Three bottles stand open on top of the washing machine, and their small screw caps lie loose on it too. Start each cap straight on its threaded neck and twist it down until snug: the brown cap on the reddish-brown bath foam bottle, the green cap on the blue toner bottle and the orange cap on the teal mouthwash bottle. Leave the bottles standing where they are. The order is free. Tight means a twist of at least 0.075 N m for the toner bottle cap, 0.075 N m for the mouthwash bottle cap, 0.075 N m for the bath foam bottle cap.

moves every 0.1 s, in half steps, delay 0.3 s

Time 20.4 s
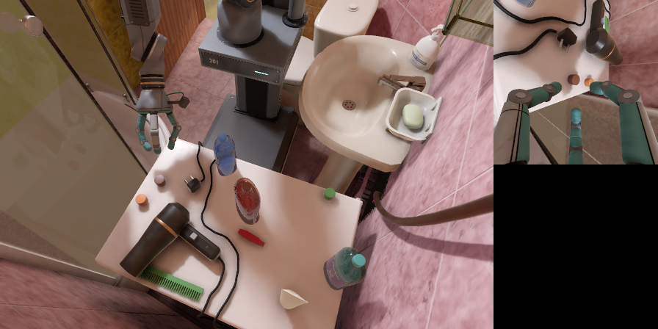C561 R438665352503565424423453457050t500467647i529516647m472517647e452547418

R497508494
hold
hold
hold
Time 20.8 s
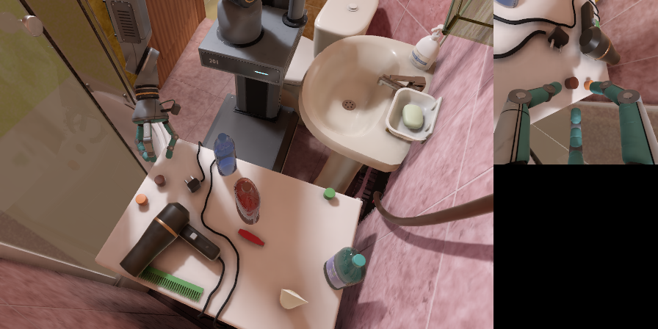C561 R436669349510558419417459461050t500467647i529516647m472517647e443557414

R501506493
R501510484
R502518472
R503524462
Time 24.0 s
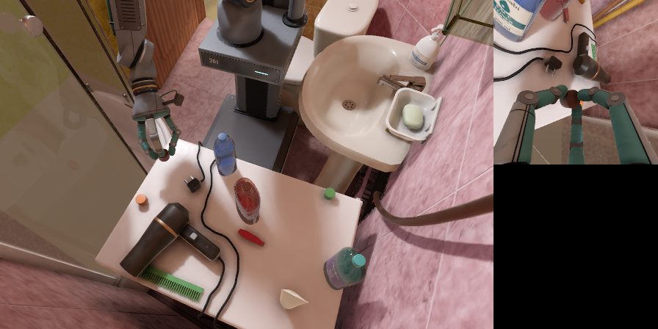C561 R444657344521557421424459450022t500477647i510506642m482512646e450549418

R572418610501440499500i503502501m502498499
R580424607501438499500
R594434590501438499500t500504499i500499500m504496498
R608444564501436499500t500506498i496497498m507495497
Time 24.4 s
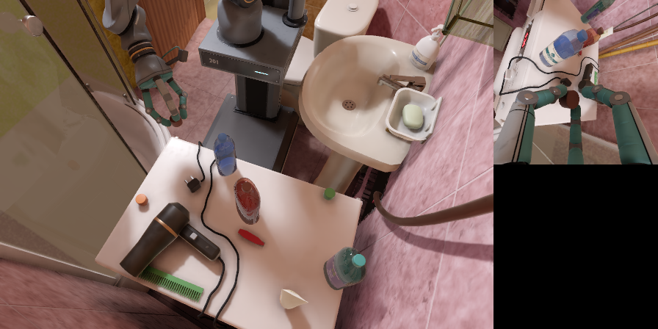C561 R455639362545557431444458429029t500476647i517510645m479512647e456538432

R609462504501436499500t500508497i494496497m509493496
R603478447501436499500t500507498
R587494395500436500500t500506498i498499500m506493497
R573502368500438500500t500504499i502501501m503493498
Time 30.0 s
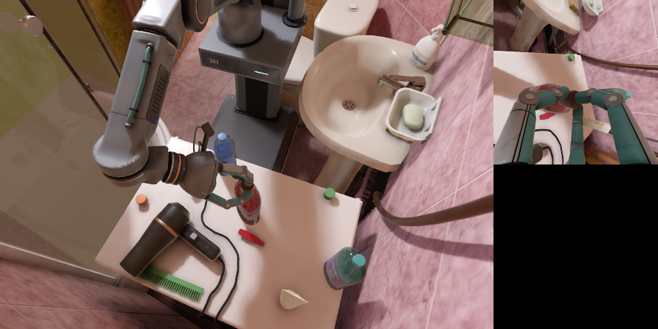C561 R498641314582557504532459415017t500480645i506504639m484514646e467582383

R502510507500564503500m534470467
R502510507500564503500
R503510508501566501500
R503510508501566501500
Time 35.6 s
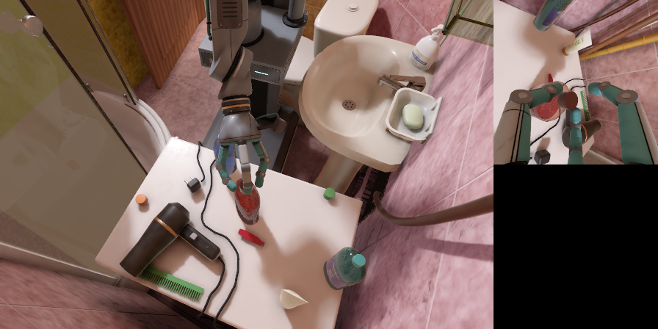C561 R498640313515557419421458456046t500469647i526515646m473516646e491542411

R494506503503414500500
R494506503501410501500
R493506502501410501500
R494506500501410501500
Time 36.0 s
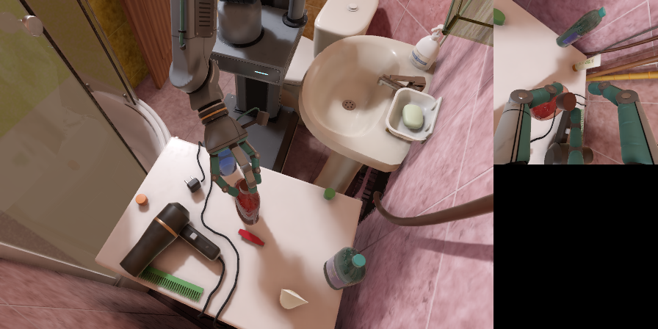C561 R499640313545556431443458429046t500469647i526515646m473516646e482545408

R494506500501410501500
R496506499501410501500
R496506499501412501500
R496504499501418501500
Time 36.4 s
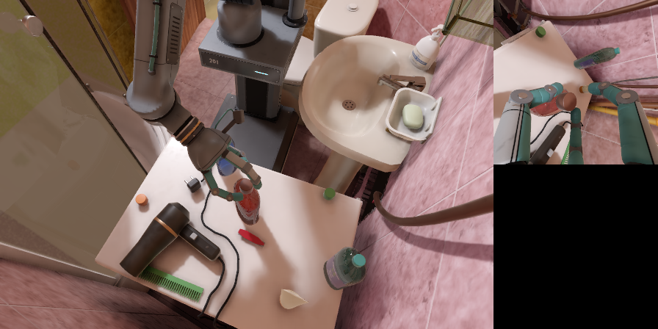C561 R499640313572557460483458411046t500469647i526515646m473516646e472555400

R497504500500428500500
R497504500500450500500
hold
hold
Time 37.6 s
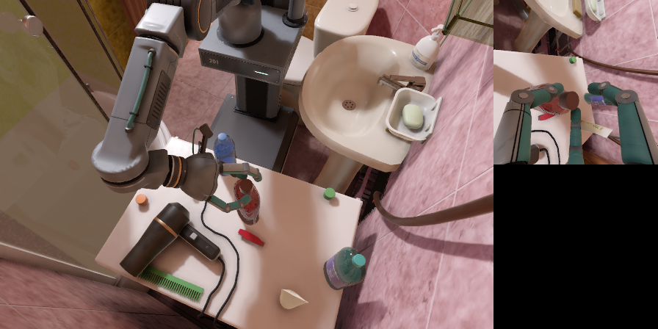C561 R498640314581557511540459418042t500471647i525514647m474515646e468585381

Rt500501500i496497500
Rt500499500i496497500m499500500
Ri496497500m499500500
Ri496498500
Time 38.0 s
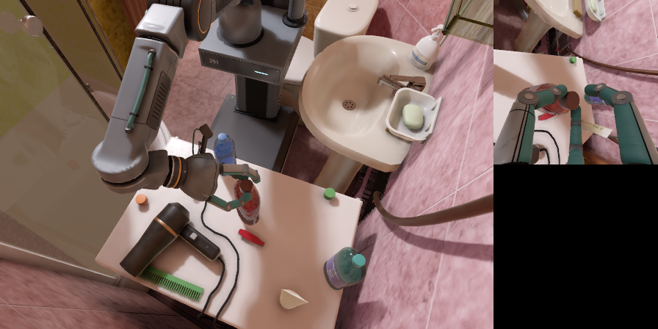C561 R498641314581557511540459418033t500476647i520512647m478513647e468586381

Ri496498500
Ri496498500
Ri496498500
Ri495497500
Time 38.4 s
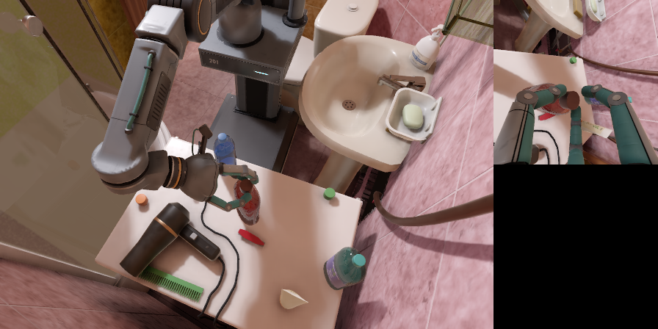C561 R498641314581557512541459418031t500475647i516509647m478513647e468586381

Ri495497500
Ri495497500
R500504500i495497500
R501508501i495497500
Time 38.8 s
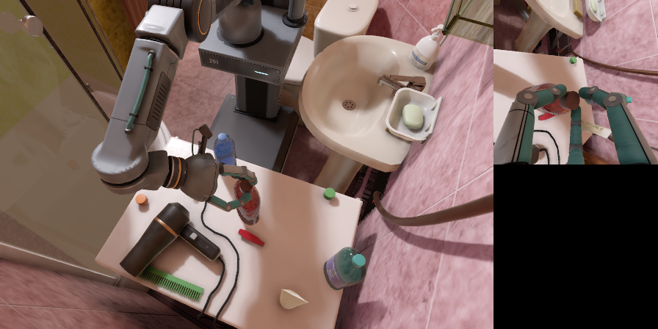C561 R498641314581557512541459418027t500475647i511506647m478513647e468586381

R501510501500504500500t500506498i493496496m507496498
R500510503500516500500t500507498i492496495m507495497
R502510504500530500500
R502510504500544500500i491495495
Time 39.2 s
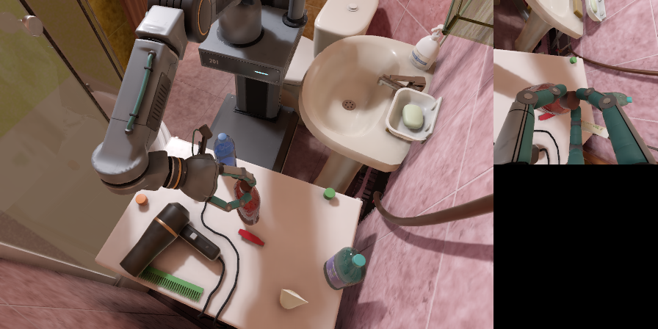C561 R498641314581557511540459418024t500475647i508504648m478513647e468586380

R502510504499556501500t500505498i490495494m506495497
R502510507500562503500t500506497i489494493m507495497
R502508507500564503500t500507497i488494493m508494497
R502508507501566501500t500508497i487493492m509494496
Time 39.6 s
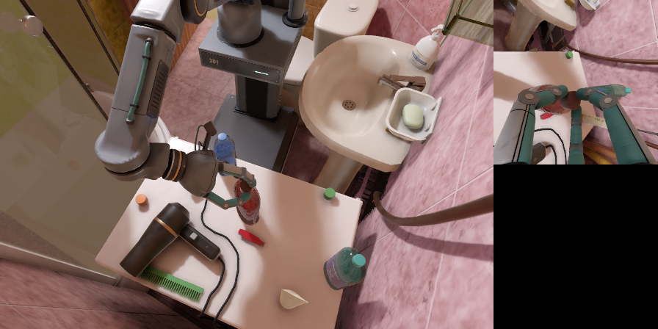C561 R498641314583556498526459413021t500477646i508504647m480513646e467579384

R502508507501566501500t500508497i486492492m510492495
R502508507501566501500t500509497i486492491m511492495
R503508506501566501500t500510496i485491490m512491494
R503508506501566501500t500511496i484491490m513490494
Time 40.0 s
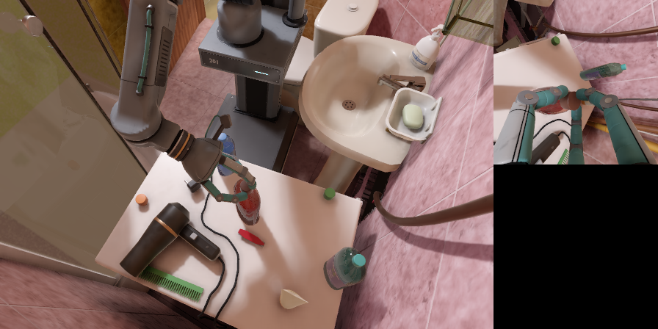C561 R499641314577556470495458409021t500478646i508504646m480513646e469563393

R503508506501566501500t500511495i483491489m514490493
R503508506501566501500t500512495i482490489m515489492
R503510506501566501500t500513494i482490487m516489491
R503510506503564503500t500514494i481489487m517488491
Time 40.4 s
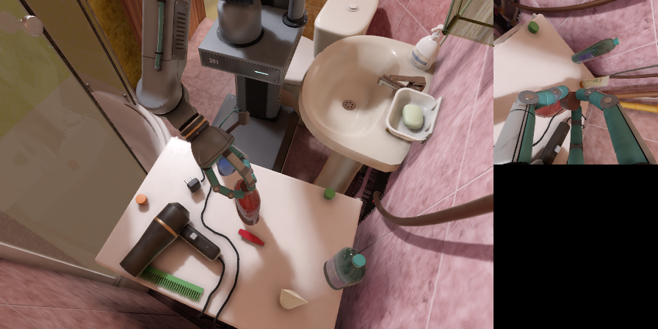C561 R499641313562556445463459417020t500478646i507504646m480513646e474553401

R503510506503562503500i480489486m518488490
R502514504503558503500t500515493i479488485m519487489
R502516504503554500500t500516492m520486488
R500518506503550500500t500517492i478487484m521486488
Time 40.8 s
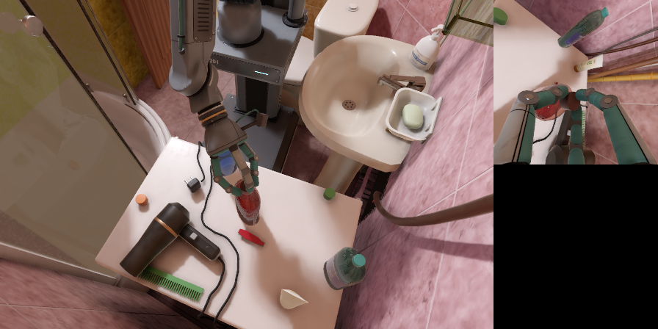C561 R499641313539556427437458434019t500478646i507504646m481513646e481546407

R500522506503548500500t500518492i476487483m522485487
R502522504504546501500t500518491i475487481m522484486
R502524504504546501500t500519490i474486480m522483485
R502524504504544501500t500520490i473485479m524483485
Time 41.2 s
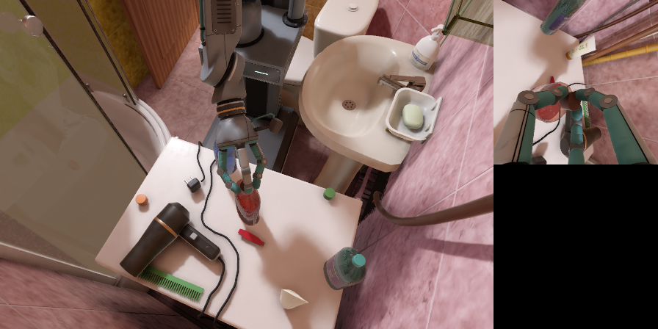C561 R498642313517556419421459455019t500479645i507504646m482513645e489543409

R500524503504544501500i473484478m525483484
R500524503506544500500t500521489i472483476m525482483
R500524503506546500500i471483475m526481482
R500524503506548500500t500522488i470483474m527481481
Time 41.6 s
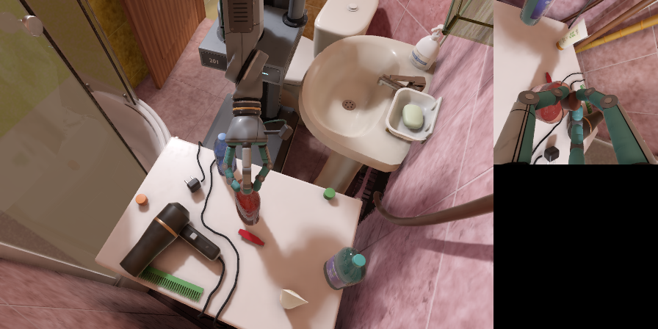C561 R498642313497555417412458475019t500480645i508505646m482514645e496543410

R500524503506550500500
R500522503504554498500t500523487i468482472m528479479
R500522503504556498500
R500522503506560500500t500524486i467481470m529478477
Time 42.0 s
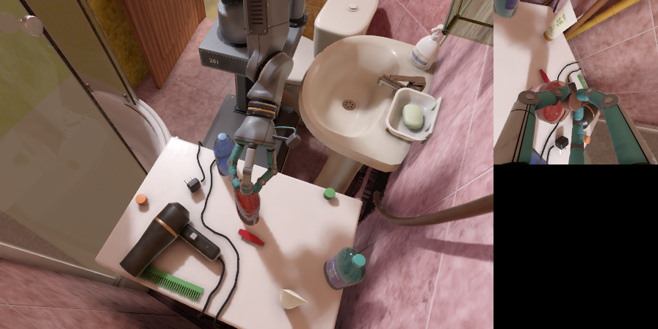C561 R498642313478555420409459497018t500480645i508504646m483515645e503544409

R501522501506562500500
R501522501506560500500t500526485i466481468m531477475
R500522503504554498500i465480467
R502522504504538498500t500526485i464480466m532476474
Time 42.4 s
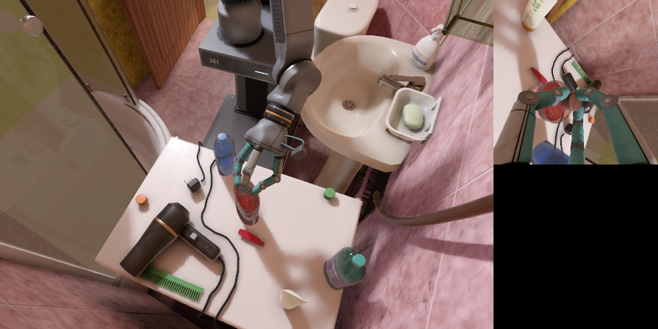C561 R498642313455556430412460524018t500480644i508504646m483515645e510547407

Rt500527484i464479465m532475473
Ri463479463m533475471
Rt500528483
R497522503504504498500
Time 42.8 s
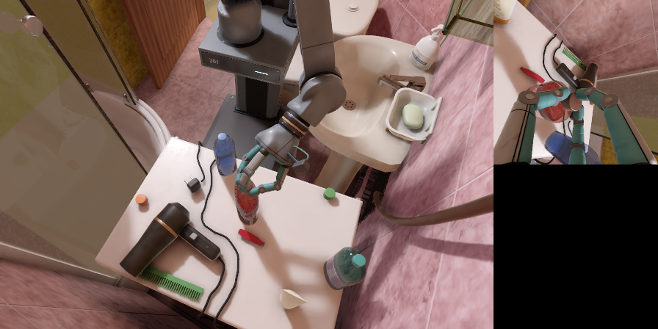C561 R498642313440556443420460545018t500481644i508504646m484515645e516553402

hold
hold
R497512503t500522488i469483474m527480480
R497504503t500508497i488493493m510492495
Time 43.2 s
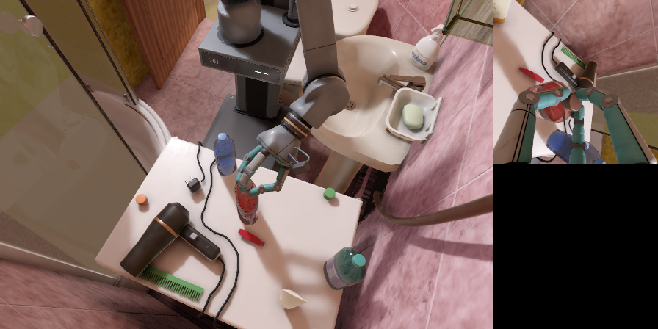C561 R498642313437556445422460548018t500481644i508504646m484516645e517554402

R497496503t500499500i501500500m499500500
R500488506t500497500i502501500m498501500
R512470514t500496500i504502500m496502500
R525448526t500486501i521512500m488504500
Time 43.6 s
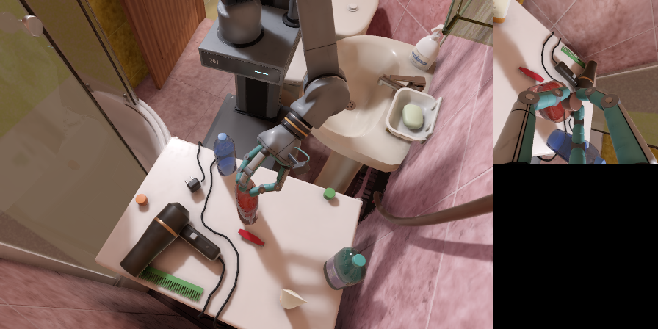C561 R498642314437556446422460548019t500481644i508504646m484516646e517554402

R528418540t500486501i519511500m488502500
R518390550500496497500t500492501i515509500m493499500
R490374557504486490500t500500501
R455376562507476484500t500502501
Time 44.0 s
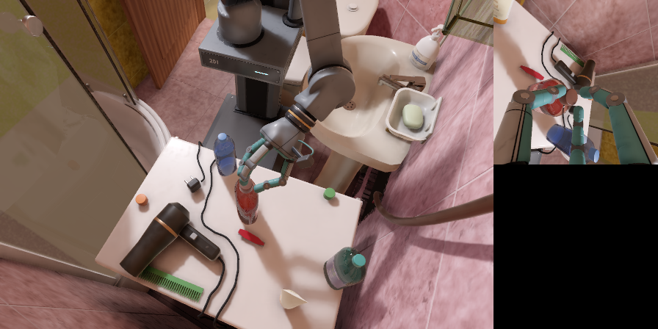C561 R500637316437557447422459548038t500471645i519510646m476519646e517551405

R412410563514468480500
R383452559516462480500
R370502553522458482500
R370540544522456485500
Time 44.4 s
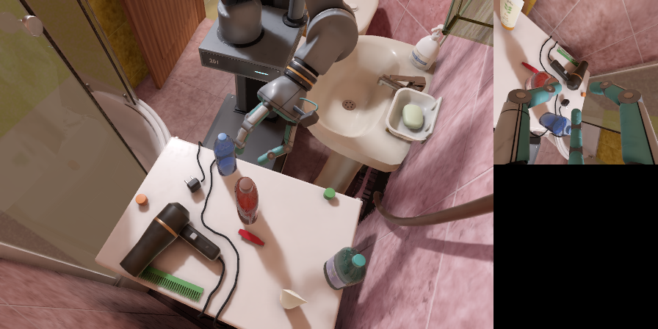C561 R498618325445561443417463541051t500467647i529516646m471517646e512539419

R381568535520454488500
R388582528515452487500
R396590522508452488500
R401592519501452490500
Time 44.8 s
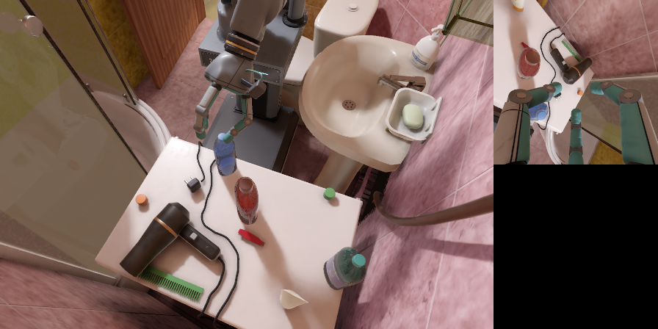C561 R479618333465572441407468516051t500467647i529516646m471517646e497529435

R408594515493456493500
R414592515489460495500
R413594511482466496500
R408598506477468501500
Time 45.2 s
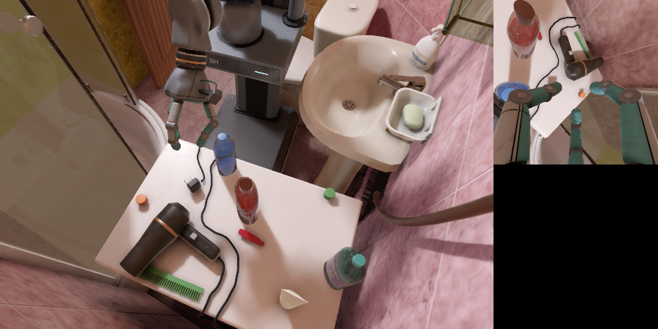C561 R463632336485577438404473490051t500467647i529516646m471517646e486530433

R402608504470472505500
R400616501468478508500
R401616497465484511500
R406608491466490512500
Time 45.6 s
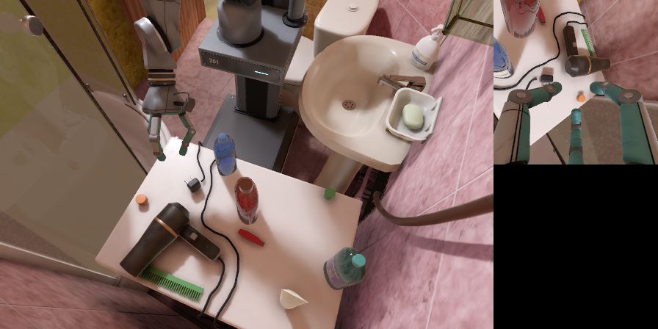C561 R450647338500571430407474474051t500467647i529516646m471517646e472537424

R419588486471494513500
R436568483476496513500
R456544486483498512500
hold
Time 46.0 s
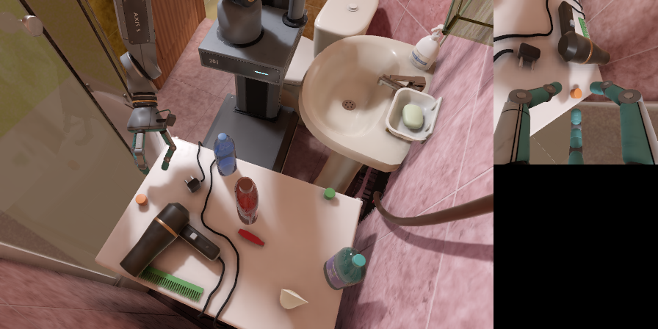C561 R434664337503557418411464471051t500467647i529516646m471517646e451553412

hold
hold
hold
R500506489
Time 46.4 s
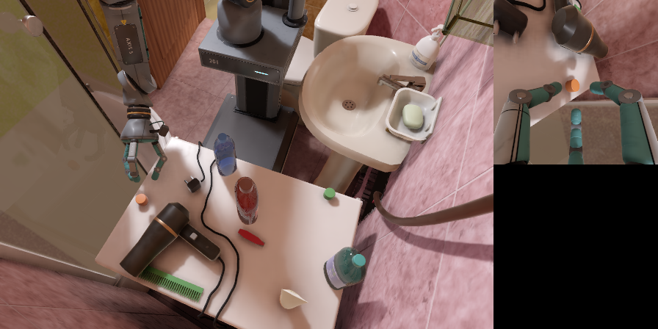C561 R427671334502550414414456473051t500467647i529516646m471517646e441565407

R498510476
R498516459
R497522451
R496526449
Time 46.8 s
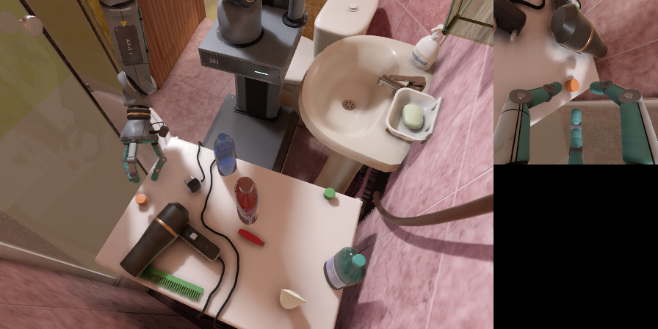C561 R427671334501550413414456473051t500467647i529516646m471517646e441565407

R497528453
R498526462
R499524472
hold
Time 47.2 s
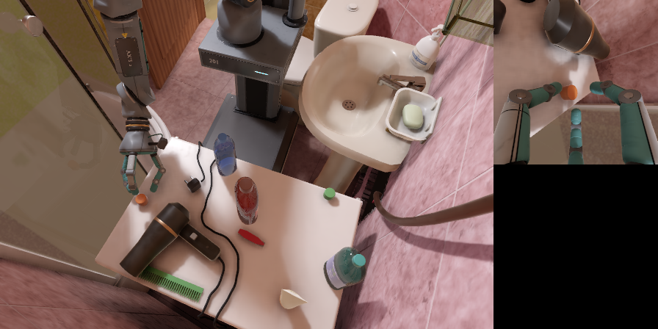C561 R426675326501550413414456473051t500467647i529516646m471517646e442569403

hold
hold
R500502500
hold
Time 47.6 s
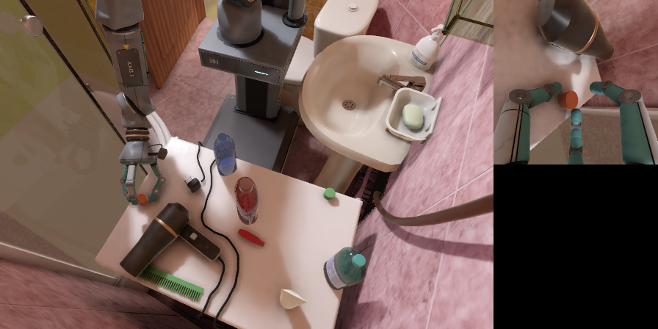C561 R426678322501550413414456473051t500467647i529516646m471517646e442573399

hold
hold
hold
Rt500499500
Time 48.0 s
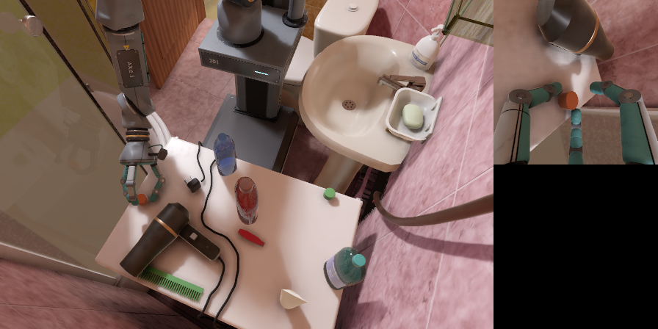C561 R426678321501550413414456473050t500467647i529516646m471517646e442574399

R500504500
hold
hold
Rt500504500i496498500m504497500
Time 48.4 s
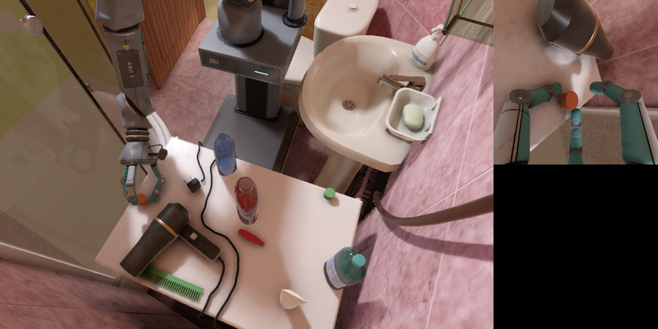C561 R426678321501550413414456473050t500467647i529516646m471517646e442574399

Ri491495500m508494500
Rt500504500
Rt500504500i496498500m503498500
Rt500504500i498499500m503499500
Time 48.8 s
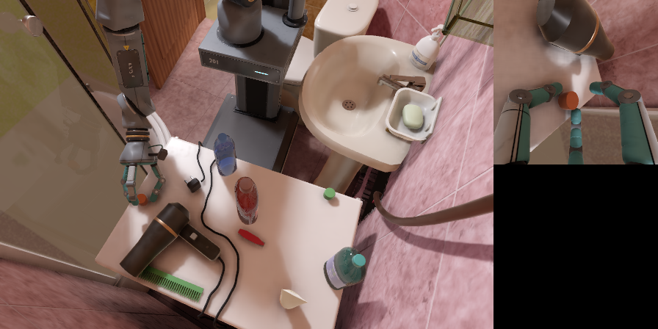C561 R426678321501550413414456473047t500469646i527516646m473516646e442574399

Rt500504500
Rt500507497i490494496m511494496
Rt500518492i476486487m524486487
Rt500524487i470483479m530481479
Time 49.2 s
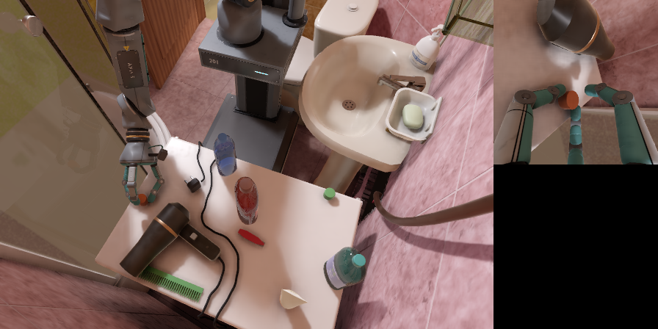C561 R426678321501550413414456473034t500474646i521512646m479512646e442574399

Rt500520490i481489488m522482485
Rt500516493i493496497m515482489
Rt500511496i500500501m508485494
Rt500506498i505503503m502488497
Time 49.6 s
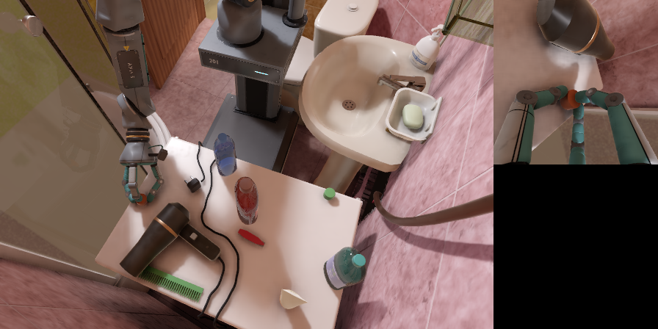C561 R426678321501550413414456473017t500478645i507503639m486513644e442574399

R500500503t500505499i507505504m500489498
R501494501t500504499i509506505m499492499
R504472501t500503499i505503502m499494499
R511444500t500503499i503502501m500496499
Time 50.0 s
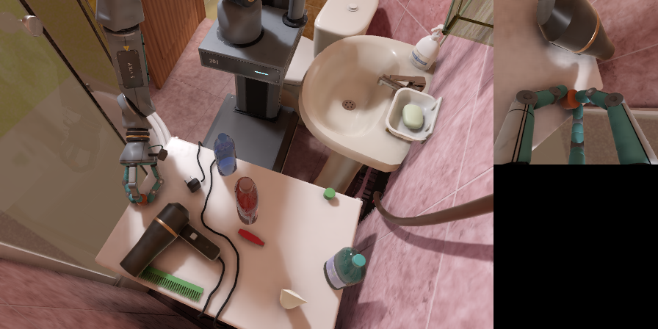C561 R426678321501550413414456473018t500476646i507504640m485513645e442574399

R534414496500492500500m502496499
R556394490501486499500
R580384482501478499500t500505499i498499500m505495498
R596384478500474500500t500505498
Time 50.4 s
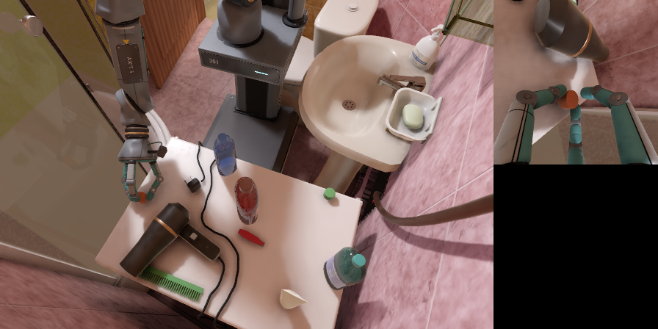C561 R427673321501550413414456473028t500475646i515509644m480511646e443571400

R607390475500470500500m506495497
R614396470499468499500i500499500m504495498
R619404467499466499500t500503499i502501500m503496498
R624410463500464500500t500502500i502501501m502496499
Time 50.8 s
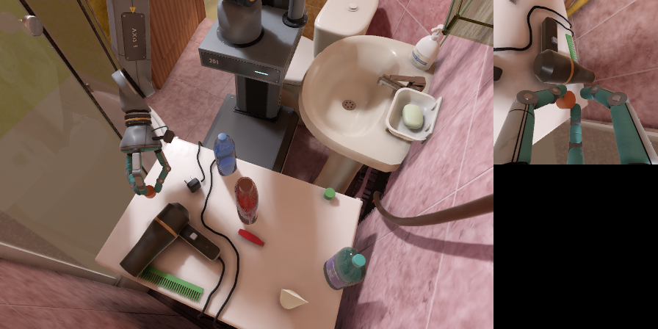C561 R440655319511550414418456464026t500476646i514508645m480511646e452558406

R629418460500462500500i502501501
R632424457500460500500t500503499
R633432456500460500500t500503499
R636438456500458500500t500502499i501501500m502498499
